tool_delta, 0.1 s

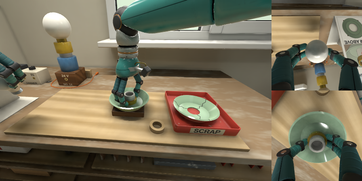R -22 223 345, 1 100 -1, -66 0 -75, 45, tips 0 -32 145, 12 30 146, -12 31 146. L -348 115 272, -11 91 39, -98 -16 10, 51, tips 0 35 145, 12 -33 146, -12 -32 146. Base. Head 9 29. Camera 278, 0 49 87, 100 0 0

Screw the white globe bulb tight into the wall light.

R500501501500500553485t500521494i500486496m500484496 L500500500500500500485t500482495i500515496m500515496 B500500500 E501500
